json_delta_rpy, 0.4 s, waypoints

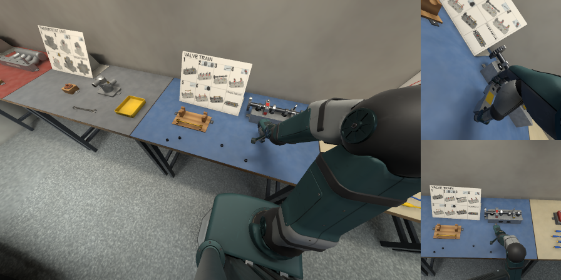R 499 44 71, 17 -10 -98, 96 23 15, 71, tips 15 2 124, 21 88 125, 4 88 125. Base. Camera 8 191 680, 52 14 -84, 26 -97 0

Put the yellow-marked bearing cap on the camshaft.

{"arm": {"position": {"x": 101.4, "y": -93.5, "z": 78.9}, "rotation": {"roll": 0.7, "pitch": -8.9, "yaw": -10.9}, "grip": 0.59, "thumb": {"thumb_x": 0.7, "thumb_y": 16.8, "thumb_z": 0.0}, "index": {"index_x": -0.2, "index_y": -11.0, "index_z": 0.0}, "middle": {"middle_x": 0.0, "middle_y": -6.1, "middle_z": -0.8}}, "base": {"forward": 0.1, "left": 0.0, "turn_left": 0.0}}
